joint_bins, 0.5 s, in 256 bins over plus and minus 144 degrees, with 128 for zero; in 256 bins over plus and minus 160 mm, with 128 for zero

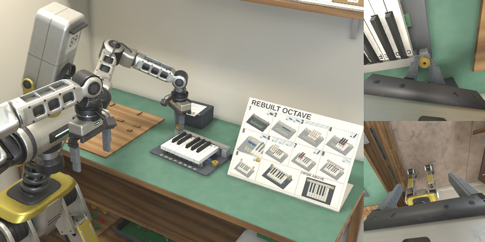R joints 139 35 -99 106 -46 98 -109, 322 -112 341, 0 0 -100, 0 -100 0, 110. L joints 60 124 -85 100 103 -68 -145, 153 618 65, 0 1 -100, -87 49 1, 25. Torso joints 411. Base. Camera 1098 -967 1033, -45 77 -46, 86 52 2

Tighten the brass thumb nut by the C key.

128 128 128 128 128 128 128 255 127 128 128 128 129 129 143 92 128 128 128 128
